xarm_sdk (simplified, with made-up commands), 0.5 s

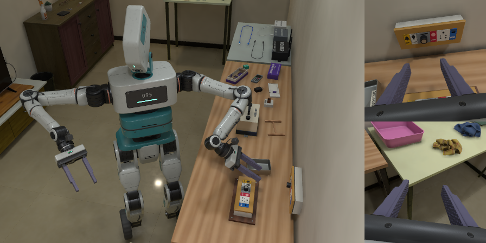R 476 -348 235, 79 29 -54, 35 -94 0, 70. L 576 412 173, 43 72 -55, 87 -49 3, 64. Base. Camera 1629 -242 1339, -78 22 -59, 28 96 -2
right.set_servo_cartesian([475.7, -347.9, 234.7, 179.8, -57.3, 20.5])
right.set_gripper_position(464)
left.set_servo_cartesian([576.1, 412.0, 172.8, 176.9, -56.7, 63.0])
left.set_gripper_position(422)
base.move(0.0, 0.0, 0.0)

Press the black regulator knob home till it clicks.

right.set_servo_cartesian([475.8, -348.0, 234.4, 179.8, -57.2, 20.5])
left.set_servo_cartesian([576.3, 413.3, 174.6, 176.9, -56.7, 63.1])
left.set_gripper_position(528)
base.move(0.2, 0.1, 0.0)
